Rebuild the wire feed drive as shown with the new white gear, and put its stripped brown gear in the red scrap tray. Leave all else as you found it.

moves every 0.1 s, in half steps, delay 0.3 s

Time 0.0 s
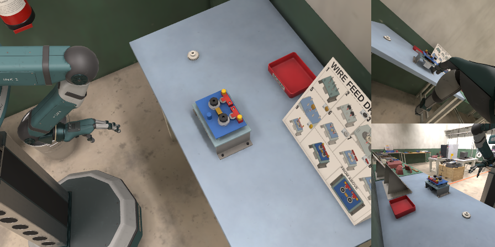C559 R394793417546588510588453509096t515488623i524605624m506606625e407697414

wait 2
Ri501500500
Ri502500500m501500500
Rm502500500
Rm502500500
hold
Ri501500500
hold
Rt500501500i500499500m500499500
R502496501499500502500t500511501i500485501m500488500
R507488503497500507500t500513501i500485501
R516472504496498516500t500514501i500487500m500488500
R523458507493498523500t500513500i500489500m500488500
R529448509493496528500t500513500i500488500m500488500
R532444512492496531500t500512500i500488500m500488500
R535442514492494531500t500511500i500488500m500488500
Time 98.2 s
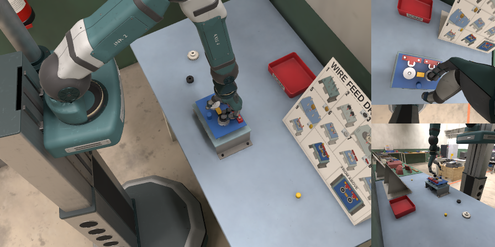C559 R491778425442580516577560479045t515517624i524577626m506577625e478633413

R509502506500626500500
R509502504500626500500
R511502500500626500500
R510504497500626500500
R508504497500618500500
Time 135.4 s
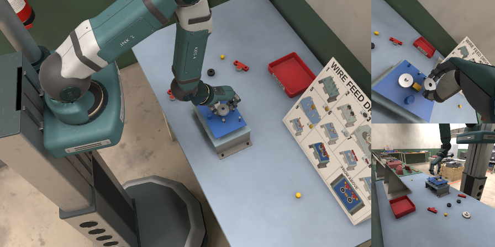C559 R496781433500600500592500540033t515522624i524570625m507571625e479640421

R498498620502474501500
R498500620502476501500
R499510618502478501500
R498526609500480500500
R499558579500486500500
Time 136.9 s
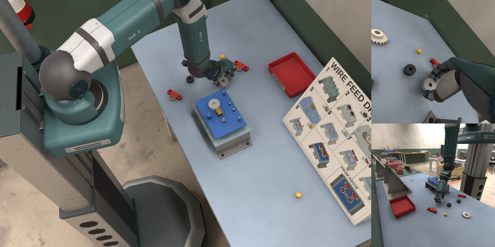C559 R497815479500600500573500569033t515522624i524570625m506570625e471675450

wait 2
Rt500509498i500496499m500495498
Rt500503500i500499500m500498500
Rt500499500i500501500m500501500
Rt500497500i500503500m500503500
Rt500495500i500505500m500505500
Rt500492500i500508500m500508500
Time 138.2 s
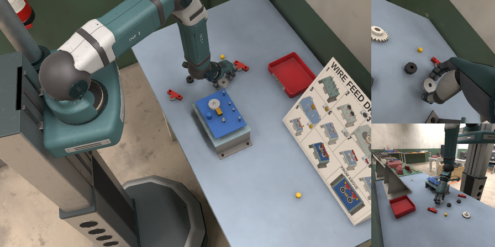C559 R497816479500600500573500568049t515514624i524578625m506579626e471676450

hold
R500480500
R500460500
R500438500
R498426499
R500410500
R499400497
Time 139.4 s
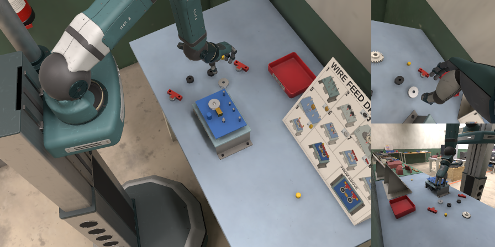C559 R497787477501600500573499568051t515514624i524579625m506580626e468650446

R481498396500518500500
R479502395500520500500
R480508398500520500500
R485528419497516501500
R492548443497512501500
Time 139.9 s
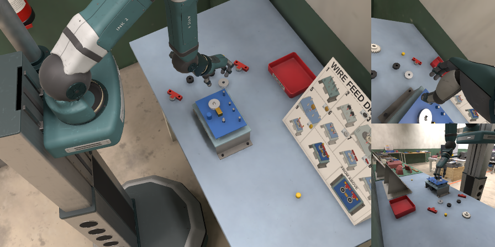C559 R491780455500600501581499558051t515514624i524579625m506580626e470640437

R498554471
R500546489
R501526498
R501510498
hold
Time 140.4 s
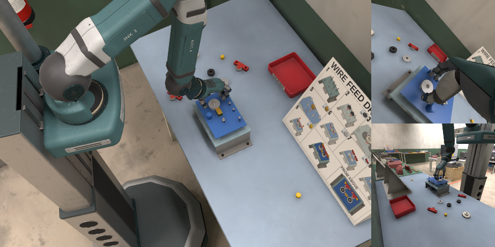C559 R488790440500600500587500549051t515514624i524579625m506580626e480651431

Rt500507500i500495501m501495500
hold
Ri500495500m500495500
Rt500505500i500494500m500494500
Ri500494500m500495500
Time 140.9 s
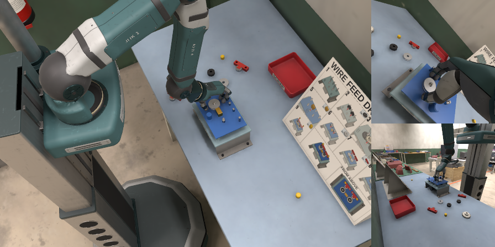C559 R488792440500600500587500549042t515519624i524576626m507576626e480652431

Rt500504500i500494500m500494500
Rt500502499i500498499m500499499
Rt501507499i499497499m500497499
Rt502513497i499495498m500496498
Rt502514497i499493499m500494498
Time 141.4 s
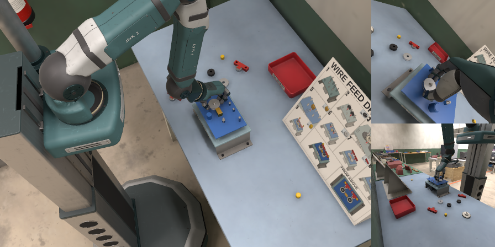C559 R488792440500600500587500549035t515521625i524570626m507571626e480652431

Rt501514497i499492499
hold
Ri499492498
hold
hold
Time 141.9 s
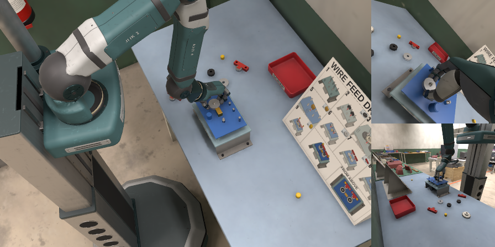C559 R488792440500600500587500549033t515523624i524571626m507571625e480652431

R498490499
R500478500
R500468500
R499460504
R489456522500492500500
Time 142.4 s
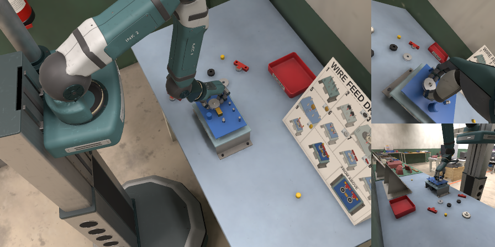C559 R488791440500600500587500549033t515523624i524571625m507571625e480652431

R477458547500484500500
R464474576500476500500
R456492596500470500500
R453510604500468500500
R455526598500470500500
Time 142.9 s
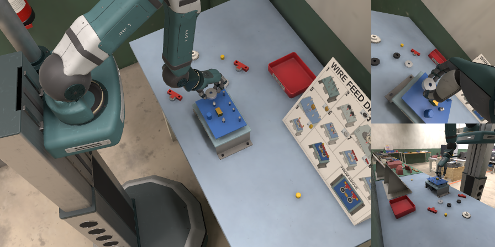C559 R485781448500600500582500557033t515523624i524570625m507571625e472640435

R464558574502478501500
R476590544502488501500
R488610519
R495614507
R497598501
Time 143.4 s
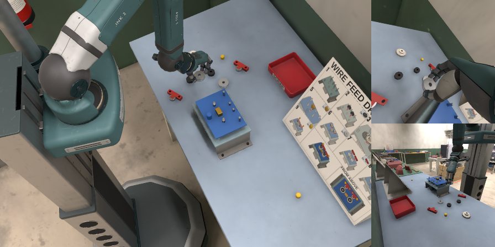C559 R476791469500600499568500573033t515523624i524570625m507571625e464651450

R498578499
R500552500
R500532500
R500514500
hold
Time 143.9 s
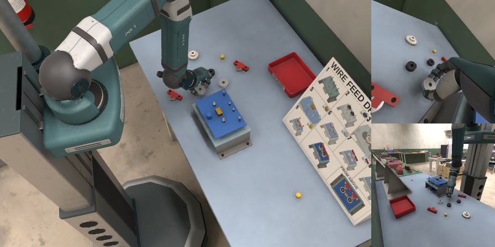C559 R475813470500600500567500574033t515523624i524570625m507571625e466671454

R501500498
hold
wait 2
Rt501507499i500496499m500497499
Rt499500500i500499500m500499500
Rt500498500i500502500m500502500
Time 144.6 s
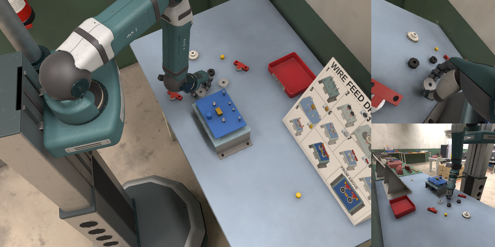C559 R475816469500600500568500574033t515523624i524570625m507571625e467676454

Rt500496500i500504500m500504500
Rt501492500i500509500m500509500
hold
Rt500496500
Rt500499500m500501500
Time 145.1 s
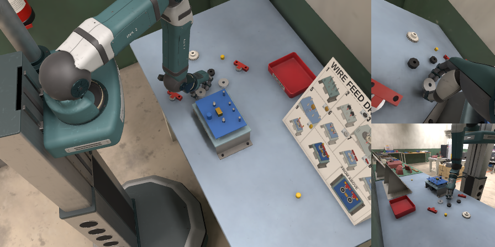C559 R475816469500600500568500574040t514519624i524574625m507574625e467676454

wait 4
R500480500
R500458500t500507500i500494500m500494500
R500434500t500513500i500488500m500488500
R500416500t500512500i500488500m500488500
R500398500t500503499i499498499m499498499
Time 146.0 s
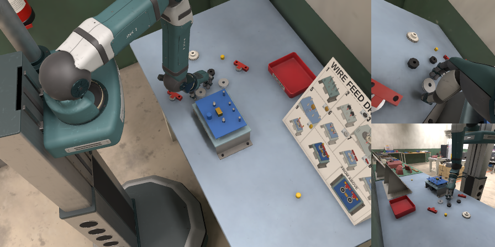C559 R475815469500600500568500574052t515513624i524580626m507580625e467675454

R500390494t501507498i499496499m499497499
R504398474503506497500t500501500i500498500m500499500
R509414450507512492500t500505500i500495500m500495500
R515448424511518489500t500508499i500495499m500495499
R519478409511524487500t500498500i500501500m500501500
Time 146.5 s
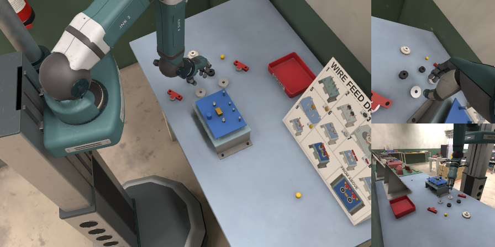C559 R475793469500600500568500574029t515525624i524569625m506570625e464652451

R520498400512528485500t500497501i500502501m500501501
R521504398513528484500i500502501
R521504397512530481500
R521508398512530481500
R517526414508526484500
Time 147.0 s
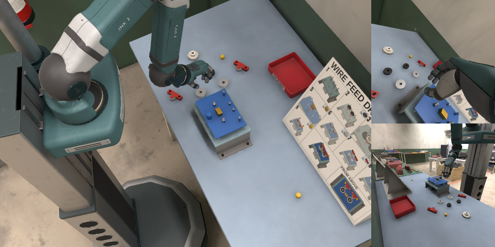C559 R479780451510599508578487561023t515528624i524566625m506566625e471646440

R511546438505520487500
R508554464503512493500
R503548486
R500528496
hold
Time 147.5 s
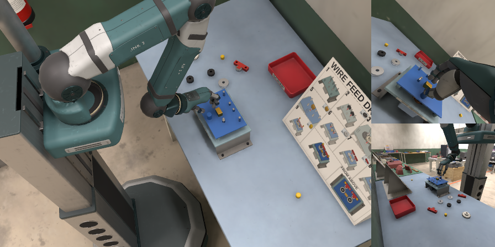C559 R483786429527595512587470539024t515527625i524566626m506566626e486669426

hold
hold
hold
hold
hold
hold
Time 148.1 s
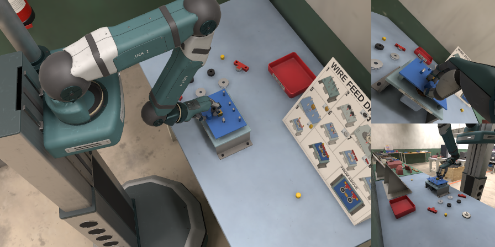C559 R484791428528595512587470538024t515527625i524566626m506566626e487673425

hold
R503500499
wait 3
Rt500506500i500495500m500494500
hold
Rt500501500i500494500m500494500
Ri500494500m500494500
Ri500494500m500494500
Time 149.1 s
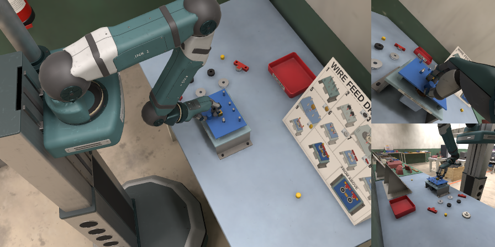C559 R484791428528595512587470538018t515530625i524563626m506562626e487673425

Ri500494500m500499500
Rt500505499i500498499m500497498
Rt501512497i499496498m500494497
Rt501516495i498494497m500492496
Rt501515496
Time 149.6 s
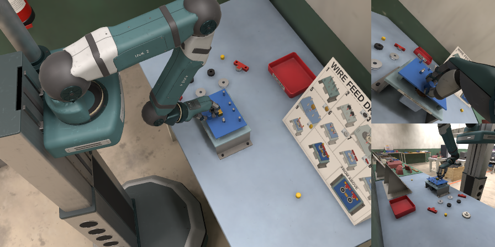C559 R484791428528595512587470538013t515529625i524557626m506558626e487673425

Ri499493498
hold
R500500500
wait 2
R500490500
R500478500501500498500
R500466500501500496500t501514496i498493497m499492497
R498462499t502516495i498492497m499491496
R498464499501500496500t501513496i498493497m499492496
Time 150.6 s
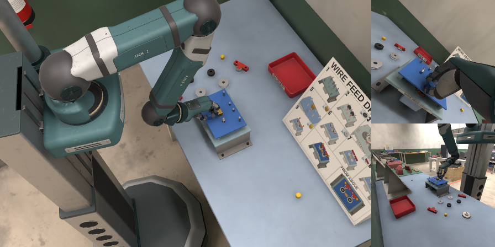C559 R484790428528595512587470538011t515531624i525557626m507557626e487671425

R500470500501500496500t502515496m499491496
R500480500t502517495i498492497
Rt502519494i498491496m499490495
Rt502518494
hold
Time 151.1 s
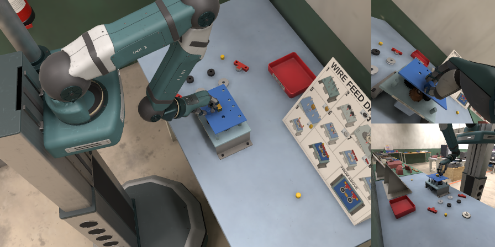C559 R484782428530595513587467538011t515531624i524557625m507557626e486666425

R500500500501500498500i497491497
hold
hold
hold
R503486493500502500500
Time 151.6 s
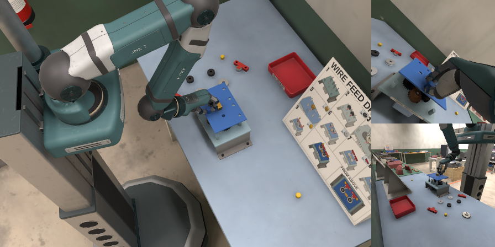C559 R484782428530594513586467538010t516532624i524557625m507557626e486665425

R509478478500508500500
R522480449501520498500
R536492420501530498500
R546498400500536500500
R551500393500538500500
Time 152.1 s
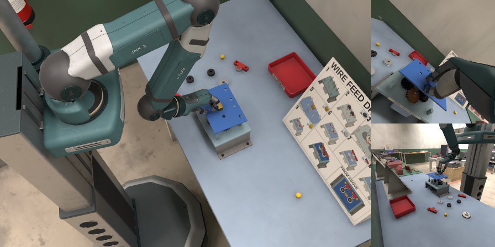C559 R485779426531594512587467536010t516532624i524557626m506557626e487663423

R549498390498538499500
R549502390499536497500
R549518392499534497500
R544540399498530499500
R539564412498524499500
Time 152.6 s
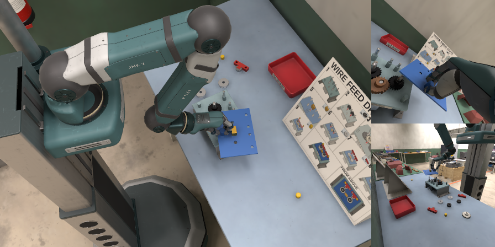C559 R497779400533594502594467505010t516532624i524557626m506557626e492659393

R534584425498520499500
R527596436500518500500t500517495i498490496
R523596440500516500500
R518588455
R508576473498506499500
